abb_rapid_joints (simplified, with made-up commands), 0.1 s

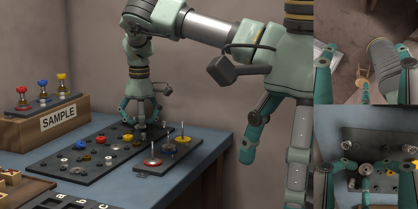R joints 122 54 98 79 43 73 36, 90 -753 18, 0 0 -100, 100 -2 0, 42, tips 0 -29 132, 25 14 132, -25 14 132. L joints 116 25 -86 98 -108 126 -58, 444 86 258, 0 0 -100, 0 -100 0, 142, tips 0 82 147, 71 -41 147, -71 -41 147. Torso joints 252. Base. Camera 826 362 468, -56 -78 -28, -81 59 -2
T_ROB_R: MoveAbsJ [121.8,53.6,98.2,79.4,42.8,72.7,36.1], v10, fine, tool0;
T_ROB_R: g_MoveTo 41.7;
T_ROB_R: Set_thumb [0.0,-28.8,132.2];
T_ROB_R: Set_index [24.8,14.3,132.1];
T_ROB_R: Set_middle [-25.3,14.4,132.2];
T_ROB_L: MoveAbsJ [116.3,25.1,-86.5,97.5,-108.3,125.5,-58.4], v10, fine, tool0;
T_ROB_L: g_MoveTo 142.1;
T_ROB_L: Set_thumb [0.0,82.0,146.6];
T_ROB_L: Set_index [71.1,-41.0,146.5];
T_ROB_L: Set_middle [-71.1,-41.0,146.5];
Set_torso [252.5];
Set_base [0.0,0.0,0.0];

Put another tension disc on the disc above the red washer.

T_ROB_R: MoveAbsJ [122.0,53.4,98.7,81.8,44.4,70.7,34.6], v100, fine, tool0;
T_ROB_R: g_MoveTo 41.6;
T_ROB_R: Set_index [24.4,13.9,132.0];
T_ROB_R: Set_middle [-25.4,14.5,132.1];
Set_base [0.1,0.0,0.0];
